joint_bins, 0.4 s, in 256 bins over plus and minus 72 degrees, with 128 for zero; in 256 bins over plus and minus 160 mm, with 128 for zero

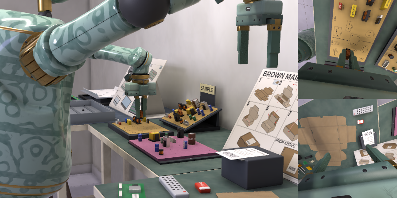R joints 139 58 -109 78 -126 138 147, 508 -425 322, 0 0 -100, 0 100 0, 110. L joints 108 66 -105 113 118 -96 -9, 457 330 80, 0 0 -100, 100 9 0, 12. Torso joints 265. Base. Camera 26 -1262 374, 28 95 -14, 96 -28 0

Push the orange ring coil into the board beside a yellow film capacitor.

128 128 128 128 128 128 128 255 120 142 129 124 120 134 109 1 128 128 128 128
